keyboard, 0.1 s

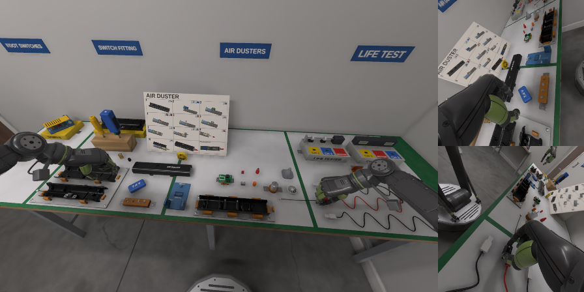R 416 612 305, 0 100 2, -100 0 7, 9, tips 15 29 124, 15 63 125, 7 44 74, -10 40 65, -21 39 59. L -411 496 349, 0 100 0, -81 0 -59, 18, tips 15 -24 124, 15 -70 125, 6 -43 74, -10 -40 66, -22 -39 60. Base. Camera 637, 0 70 71, 100 0 0

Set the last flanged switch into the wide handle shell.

R> x9 thumb 0 1 0 little 0 0 -1
